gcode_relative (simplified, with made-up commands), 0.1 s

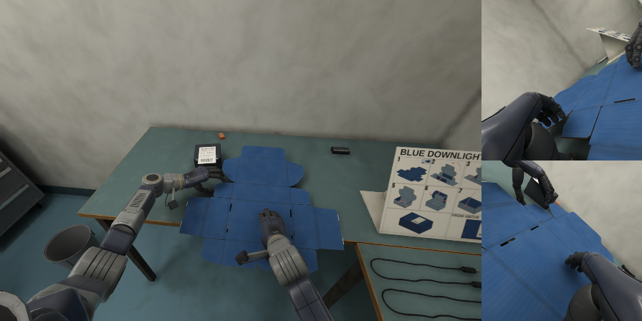R 461 -33 9, 25 4 -97, 95 17 26, 96, tips 15 -22 117, 21 116 118, 4 116 119, -12 117 116, -28 114 95. L 641 170 37, 33 -53 -78, -41 66 -63, 56, tips 15 -12 125, 21 -83 125, 4 -83 125, -12 -84 122, -27 -82 111. Base. Camera 117 10 645, 75 8 -66, 11 -99 0

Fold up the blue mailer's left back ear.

T2 G91 G1 X0.5 Y-3.9 Z-0.1 A0.0 B0.0 C0.0 S57.4
T2 M100 (thumb) -0.1 0.4 -1.0
